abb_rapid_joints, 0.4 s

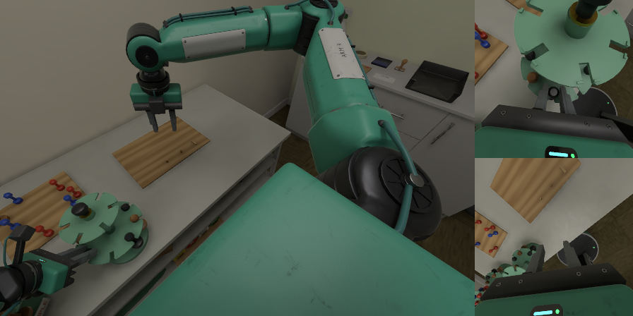R joints 106 50 -100 113 99 -82 96, 545 -208 306, 7 8 -99, -55 -83 -11, 39. L joints 97 51 -127 127 -126 30 -148, 478 130 127, 28 -51 -82, -87 -49 1, 22. Torso joints 690. Base. Camera 108 -54 675, 44 -45 -78, -71 -70 0
T_ROB_R: MoveAbsJ [106.4,49.6,-100.3,112.7,99.0,-81.9,95.9], vmax, fine, tool0;
T_ROB_R: g_MoveTo 38.8;
T_ROB_L: MoveAbsJ [97.5,51.2,-126.6,127.3,-126.0,30.4,-147.7], vmax, fine, tool0;
T_ROB_L: g_MoveTo 22.1;
Set_torso [689.7];
Set_base [0.0,0.0,0.0];

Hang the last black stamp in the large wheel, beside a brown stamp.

T_ROB_L: MoveAbsJ [99.6,50.1,-129.1,124.8,-121.3,27.4,-153.8], vmax, fine, tool0;
T_ROB_L: g_MoveTo 17.3;
Set_base [0.0,-0.1,0.0];
